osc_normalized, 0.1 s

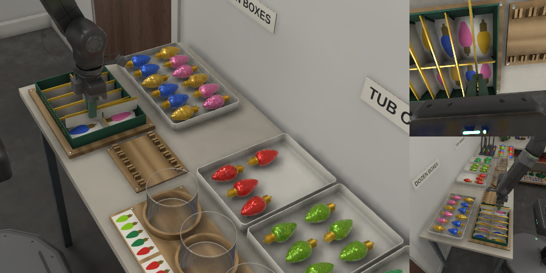R 415 -11 831, -6 0 -100, 0 -100 0, 2. Base. Camera 54 -1092 1722, 42 63 -66, 85 -53 4

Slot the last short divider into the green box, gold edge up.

[-0.003, 0.002, -0.037, 0.003, -0.030, 0.000, 1.00, 0.000, 0.000, 0.000]
